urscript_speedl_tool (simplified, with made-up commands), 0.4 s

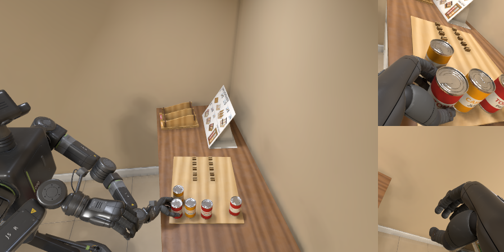R -168 647 439, 42 91 -4, 90 -42 -9, 24, tips 16 27 124, 21 67 125, 4 66 125, -13 67 121, -28 69 109. L -48 1013 785, 85 52 8, 9 0 -100, 47, tips 16 -17 124, 21 -78 125, 4 -79 125, -13 -77 121, -27 -76 109. Base. Camera 1843, 1 56 83, 100 -1 0

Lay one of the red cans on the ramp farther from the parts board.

right: speedl(in_tool([0.000, 0.000, 0.000, 0.00, 0.00, 0.00]), a=5)
right: rq_move(190)
right: set_thumb([0.000, 0.000, 0.000])
right: set_index([0.000, 0.000, 0.000])
right: set_middle([0.000, 0.000, 0.000])
right: set_ring([0.000, 0.000, 0.000])
right: set_little([0.000, 0.000, 0.000])
left: speedl(in_tool([0.019, 0.000, -0.009, 0.00, 0.00, 0.00]), a=5)
left: rq_move(170)
left: set_thumb([-0.002, 0.003, 0.001])
left: set_index([-0.002, -0.003, 0.000])
left: set_middle([-0.001, -0.002, 0.003])
left: set_ring([0.000, 0.000, 0.000])
left: set_little([0.000, 0.000, 0.000])
set_base([0.000, 0.000, 0.000])
